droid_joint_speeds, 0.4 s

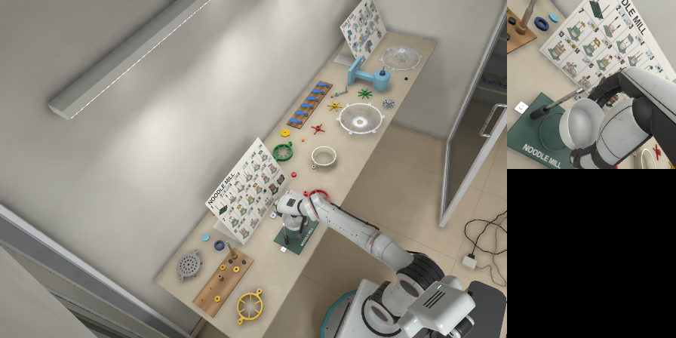R joints 18 -12 121 -11 38 -28, 535 -154 135, -2 -20 -98, 100 -7 -1, 96, tips 22 7 177, 34 123 178, 9 125 178, -15 61 80, -31 59 72. Torso joints 408. Base. Camera 116 464 1527, 41 -44 -80, -85 -51 -16

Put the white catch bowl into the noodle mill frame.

[0.00, 0.09, 0.18, 0.07, -0.31, 0.09, 0.41, 0.000, 0.000, 0.000, 0.000, 0.000, 0.000, 0.000, 0.000, 0.000, 0.000, 0.000, 0.000, 0.000, 0.000, 0.000, 0.000, 0.000, 0.000, 0.000]
